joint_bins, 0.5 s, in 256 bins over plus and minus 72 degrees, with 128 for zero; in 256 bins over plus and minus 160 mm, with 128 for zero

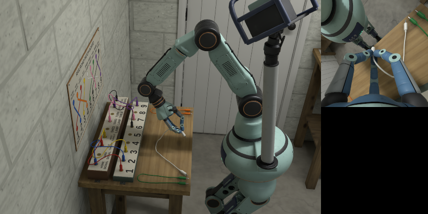R joints -3 22 113 11 75 -19, 281 63 130, -60 16 -78, 78 31 -54, 2, tips 0 -12 147, 7 2 146, -8 3 146. Torso joints 275. Base. Camera 253 1469 1239, 7 -82 -57, -100 -9 2

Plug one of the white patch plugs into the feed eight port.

158 123 122 124 114 52 0 128 128 128 128 128 128 128 128 128 128 128 128 128
